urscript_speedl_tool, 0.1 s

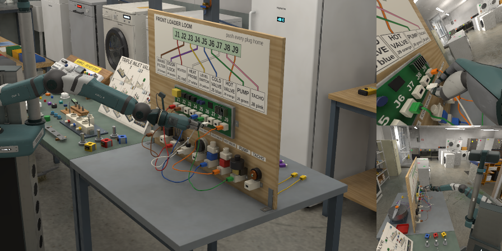R 44 740 2125, 81 33 48, 51 1 -86, 4, tips 16 34 124, 16 61 126, 7 45 63. Base. Camera 995, 0 33 94, 100 1 0

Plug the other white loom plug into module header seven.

speedl(in_tool([0.007, -0.010, 0.031, 0.05, -0.01, -0.01]), a=5)
rq_move(255)
set_thumb([0.000, 0.000, 0.000])
set_index([0.000, 0.000, 0.000])
set_middle([0.000, 0.000, 0.000])
set_base([0.000, 0.000, 0.00])
